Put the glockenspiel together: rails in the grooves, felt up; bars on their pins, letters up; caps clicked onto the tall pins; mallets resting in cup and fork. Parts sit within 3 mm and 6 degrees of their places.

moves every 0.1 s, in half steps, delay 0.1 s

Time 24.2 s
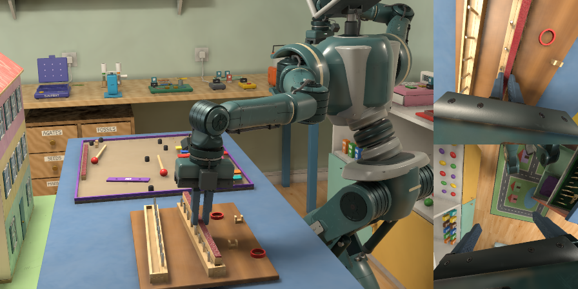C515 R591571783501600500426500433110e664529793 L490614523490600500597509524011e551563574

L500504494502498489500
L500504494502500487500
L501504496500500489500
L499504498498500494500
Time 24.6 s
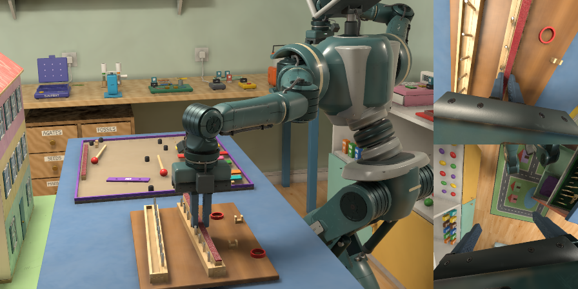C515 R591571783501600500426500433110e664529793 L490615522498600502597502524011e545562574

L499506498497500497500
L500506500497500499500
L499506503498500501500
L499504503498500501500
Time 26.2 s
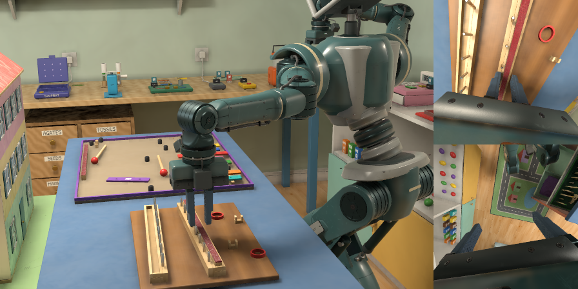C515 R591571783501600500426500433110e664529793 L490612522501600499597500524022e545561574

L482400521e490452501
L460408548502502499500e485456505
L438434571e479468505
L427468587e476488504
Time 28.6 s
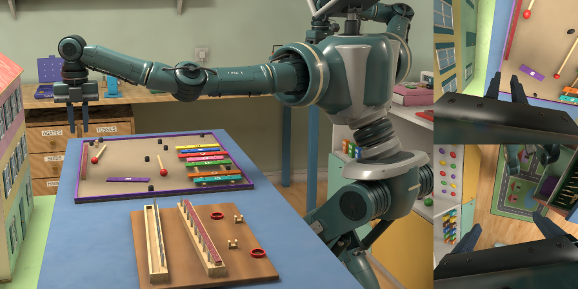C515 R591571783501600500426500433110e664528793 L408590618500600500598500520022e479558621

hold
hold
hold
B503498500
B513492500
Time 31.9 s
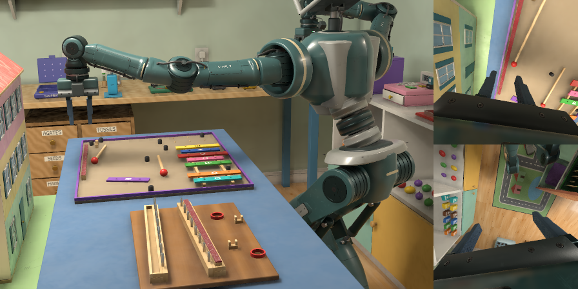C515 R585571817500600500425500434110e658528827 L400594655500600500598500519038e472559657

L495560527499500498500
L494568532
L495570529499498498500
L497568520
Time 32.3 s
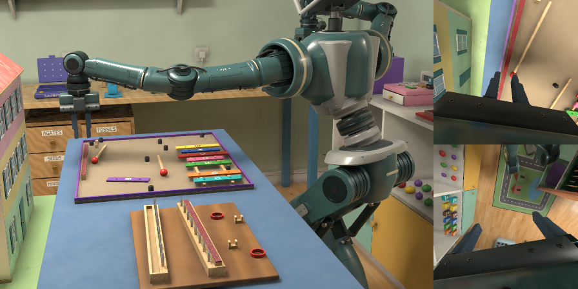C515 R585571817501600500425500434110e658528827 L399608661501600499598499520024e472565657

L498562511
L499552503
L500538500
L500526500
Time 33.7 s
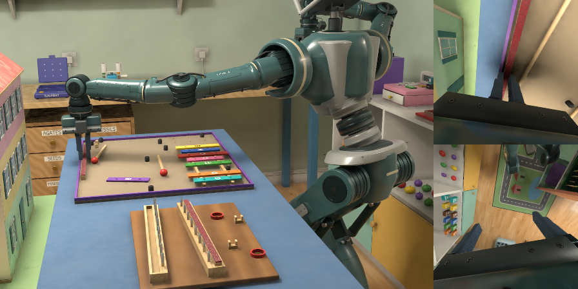C515 R585571817501600500425500434110e658528827 L399622662501600499598499519012e473569657

hold
L500486500
L500464500
L505436496500502500500
L511410488500510500500
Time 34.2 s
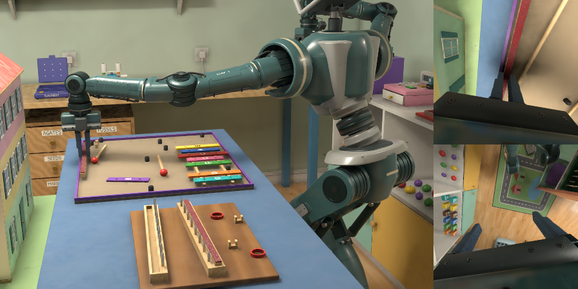C515 R585571817501600500425500434110e658528827 L399618662501600499598499519011e473568657

L527406469500518500500
L550424444501526502500
L566452428503528501500
L569476425502526499500
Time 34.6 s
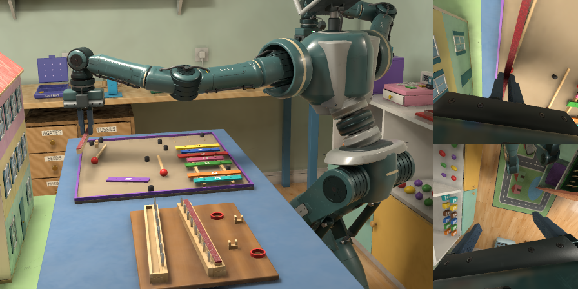C515 R585571817501600500425500434110e658528827 L404600656500600499600500507011e477562647

L564492433502522499500
L554500443502516499500
L542500456502508499500
L529500469
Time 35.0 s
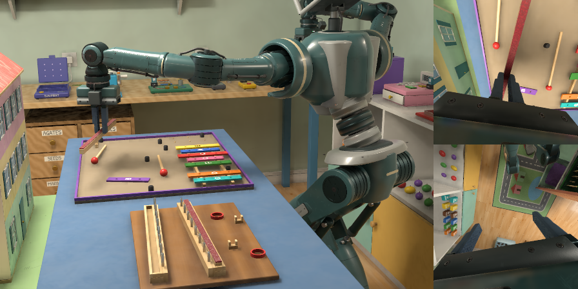C515 R585571817501600500425500434110e658528827 L419597640500600500599500490011e494548628

L519500481
L509500490
hold
hold
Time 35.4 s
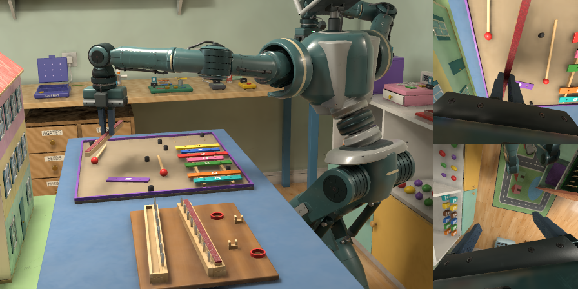C515 R585571817501600500425500434110e658528827 L423597637500600501599500490011e497546626

B499501500
B495503503
B489508508
B481514513
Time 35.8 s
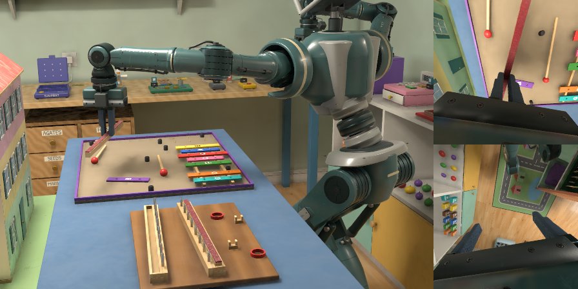C515 R585571816501600500426500433110e658528826 L423597635501600501600500490011e497546625

L499502498 B473520518
B466525523
B460529527
B456532530
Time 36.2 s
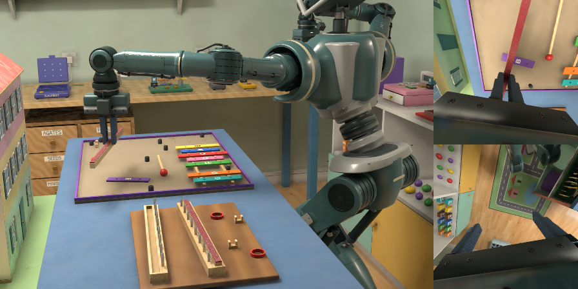C515 R580571800501600500430500429110e653528816 L430597609500600501600500496011e503546606

B453533532
B452534533
B452534533
B454533531
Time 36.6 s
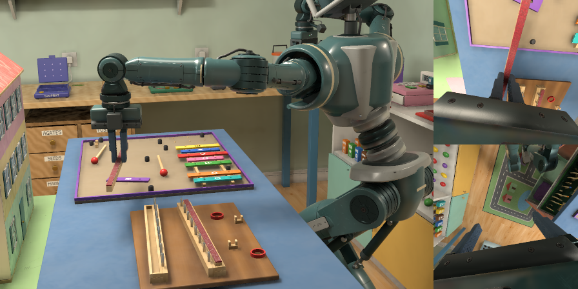C515 R575571773501600500437500422110e647528797 L444597569500600501600500506011e517546574

B457530529
B461527526
B467524523
B474519518
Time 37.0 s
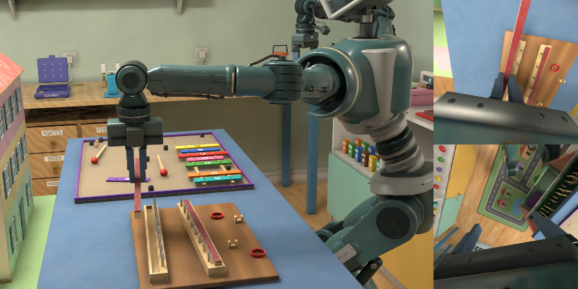C515 R573571749501600500444500417110e642528778 L459597534500600501599500514011e532546545

B481514513
B489508508
hold
hold
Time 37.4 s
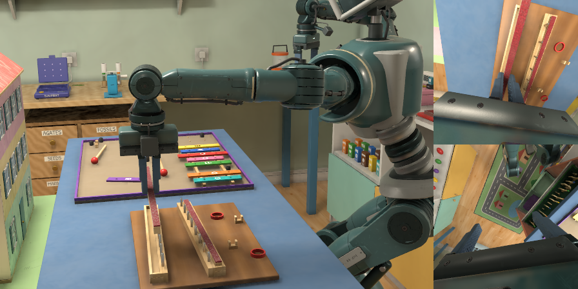C515 R573571739500600500447501415110e640528769 L467597521500600501598500518011e541546531

hold
hold
hold
hold
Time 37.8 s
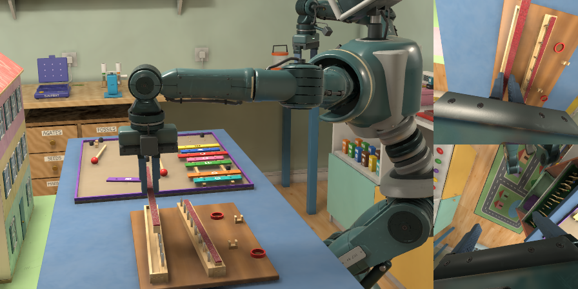C515 R572571740501600500447500415110e640528769 L466597521500600501598500518011e541546531

L497520503500502500500
L495542504
L494546506500504500500
L496534506
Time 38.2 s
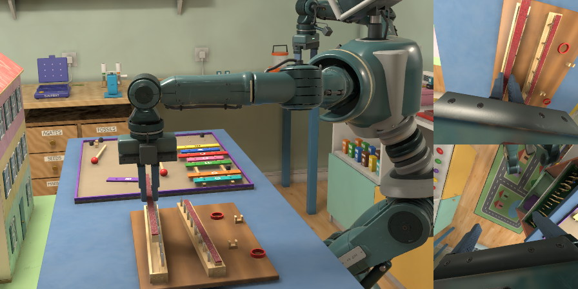C515 R572571740501600500447500415110e640528769 L466603522500600501599499516011e540547531

L497518503
hold
hold
hold
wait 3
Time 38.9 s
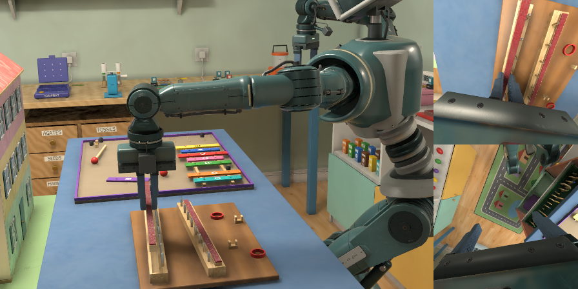C515 R573571740501600500447500415110e640528769 L465606522500600501599500515011e540548531

L501498502
hold
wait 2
L501518496494500506500
L504534492488500513500
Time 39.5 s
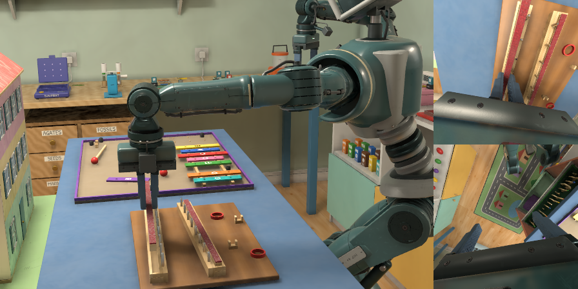C515 R572571740501600500447500415110e640528769 L465606523500600501599500515011e540547531

L506536494489500512500
L504528494494500508500
L501518497
L501522497
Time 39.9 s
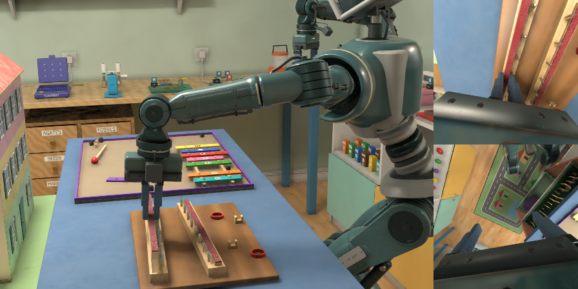C515 R573571740500600500447500415110e640528769 L466611522492599494598509515011e544545530

L501526497
L501528497
hold
L504530499
L504530501499500496500
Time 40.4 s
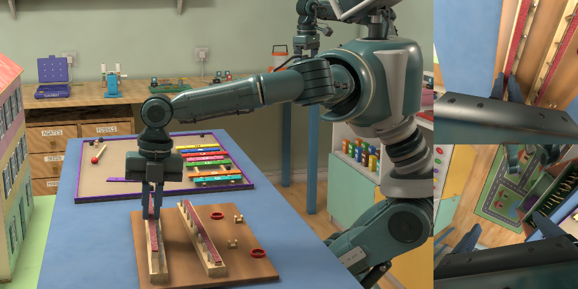C515 R573571740500600500447500415110e640528769 L466611522491599494598510515011e545545530

L504532501499500492500
L503534503502500487500
L502536506503500484500
L501538508503500484500
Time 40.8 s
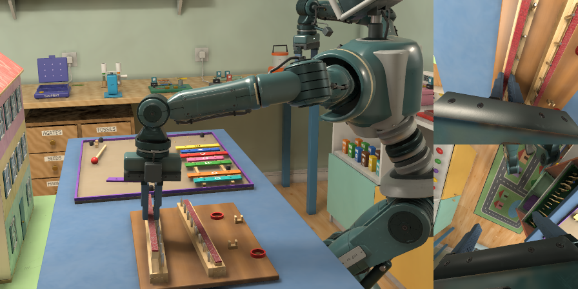C515 R573571740500600500447500415110e640528769 L466612522496600495599505515011e542546531

L501538510504500488500
L501540508506500492500
L501542508
L501544508505500496500
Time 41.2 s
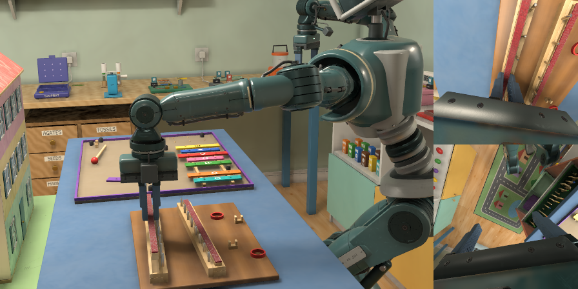C515 R573571740500600500447500415110e640528769 L466612522501600496599500516011e539548531

L501546508
L501548508
L500548506503500497500
hold
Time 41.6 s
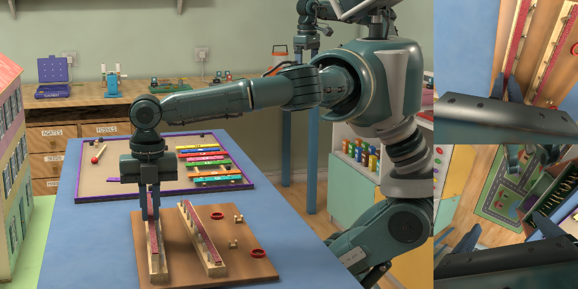C515 R573571740500600500447500415110e640528769 L466612522501600498599500516011e539548532

hold
L500532506
L501514508
L501494508504500499500
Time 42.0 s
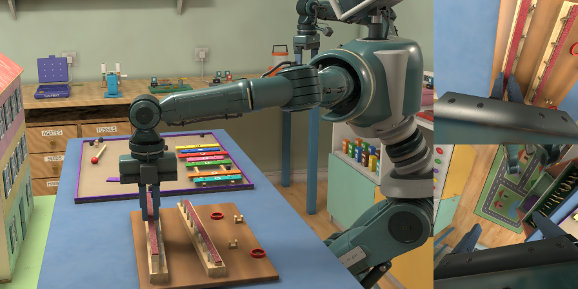C515 R573571740500600500447500415110e640529769 L466612522502600498599499516011e539548532

L501476508505500502500
L501466502
L500472500
L500488500
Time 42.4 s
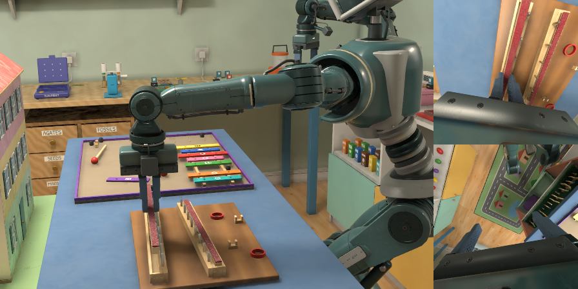C515 R573571740501600500447500415110e640528769 L466606523500600500599500516011e540547531

hold
hold
L500500500
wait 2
L499518496494502508500
L499534492490502514500
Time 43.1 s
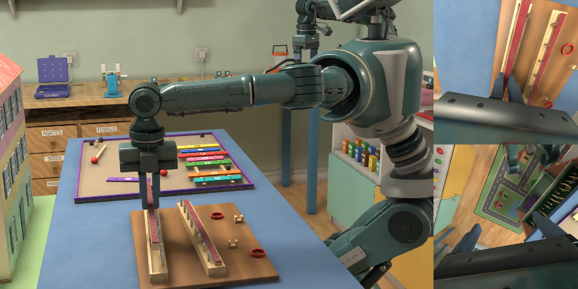C515 R572571740501600500447500415110e640528769 L466606523501600500599499516011e540547531

L501536491492500513500
L502530495496500508500
L501520497
L499524498
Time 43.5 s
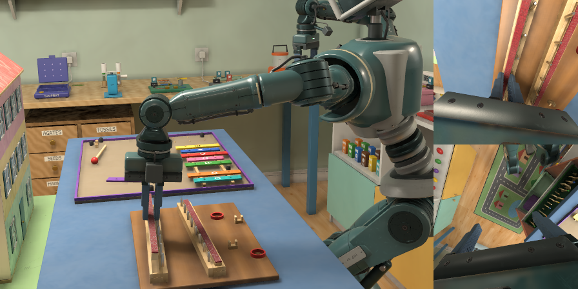C515 R573571740500600500447500415110e640528769 L466611521491600495598509515011e545544530

L499526498
L499528498497500499500e497510499
L502530499
hold
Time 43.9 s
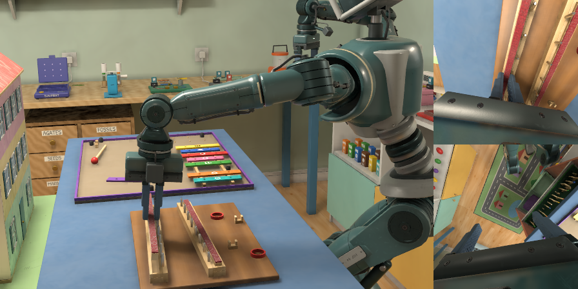C515 R573571740500600500447500415110e640528769 L466611521491599495598510515011e545545530

L503532501501500496500
L503534503501500491500
L501536504500500489500
L500536506501500485500
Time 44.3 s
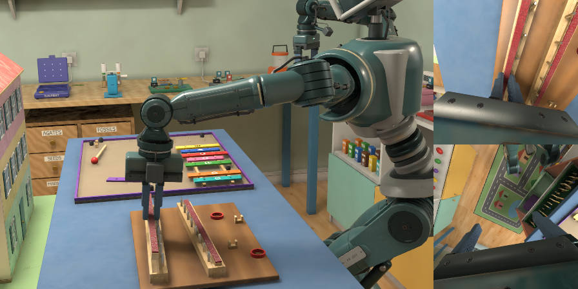C515 R573571740500600500447500415110e640528769 L466611521492600495598509515011e544545530

L501538508503500484500
L500540511504500488500
L500542511506500492500
L499544509
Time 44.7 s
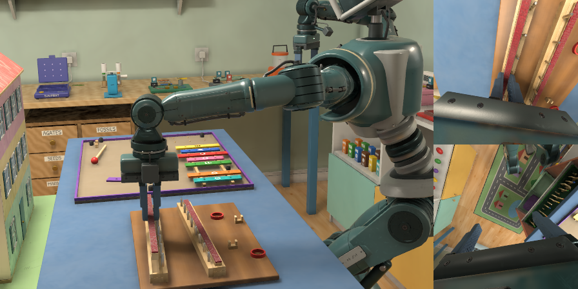C515 R573571740500600500447500415110e640528769 L466612521500600496599500516011e539548531

L499546509506500498500
hold
L499548509
L501550508503500497500
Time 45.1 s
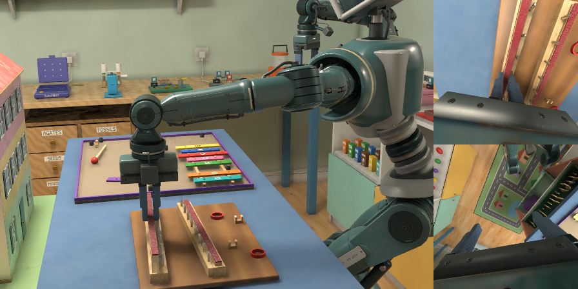C515 R573571740500600500447500415110e640528769 L466612521500600498599500516011e539548531

hold
hold
L499524509
L501498508
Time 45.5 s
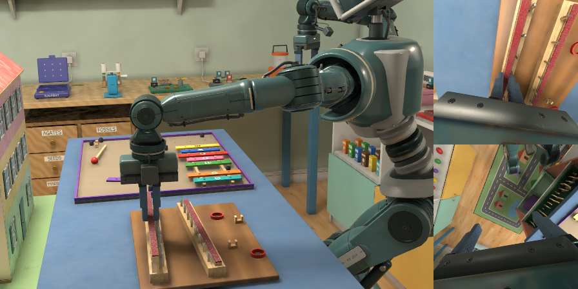C515 R573571740500600500447500415110e640528769 L466612521500600499599500516011e539548531

L510472509
L524450507
L544462506500498500500
L557494505502496499500
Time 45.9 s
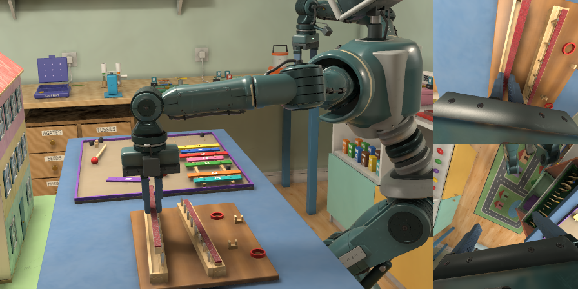C515 R573571740501600500447500415110e640528769 L468606522501600500599499516011e542546531

L546530505502494499500e543488489
L527554503
L509562501500498500500
L502554499
